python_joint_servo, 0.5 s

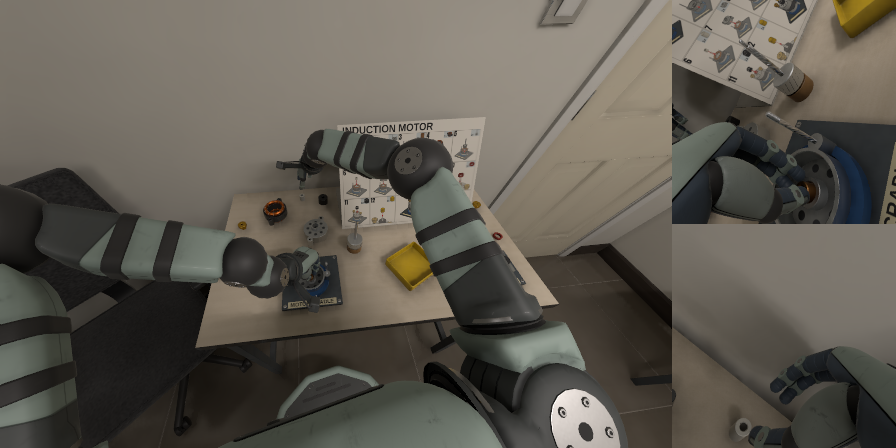R joints 111 5 45 56 36 -9 -10, 704 -72 82, 5 25 -97, 98 -18 1, 32, tips 13 17 104, 20 62 105, 5 61 105, -8 34 56. L joints 119 13 63 128 46 27 -20, 394 -31 45, 4 -2 -100, -77 63 -4, 2, tips 12 -32 105, 20 -47 105, 5 -45 104, -8 -34 55. Torso joints 634. Base. Head -16 51. Camera 125 -21 562, 61 -18 -77, -28 -96 0
right.servo_j([1.938, 0.084, 0.778, 0.983, 0.625, -0.164, -0.168])
right.gripper.move(0.032)
right.move_thumb(0.013, 0.017, 0.104)
right.move_index(0.020, 0.062, 0.105)
right.move_middle(0.005, 0.061, 0.105)
right.move_ring(-0.008, 0.034, 0.056)
left.servo_j([2.081, 0.224, 1.101, 2.236, 0.797, 0.468, -0.343])
left.gripper.move(0.002)
left.move_thumb(0.012, -0.032, 0.105)
left.move_index(0.020, -0.047, 0.105)
left.move_middle(0.005, -0.045, 0.104)
left.move_ring(-0.008, -0.034, 0.055)
torso.move(0.634)
base.move(0.000, 0.000, 0.000)
head.move(-0.282, 0.885)

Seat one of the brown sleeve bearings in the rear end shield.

right.servo_j([1.937, 0.082, 0.777, 0.977, 0.625, -0.167, -0.169])
right.move_thumb(0.013, 0.017, 0.105)
right.move_ring(-0.009, 0.034, 0.056)
left.servo_j([2.073, 0.227, 1.112, 2.230, 0.815, 0.445, -0.345])
left.gripper.move(0.013)
left.move_thumb(0.012, -0.026, 0.104)
left.move_index(0.020, -0.053, 0.105)
left.move_middle(0.005, -0.057, 0.108)
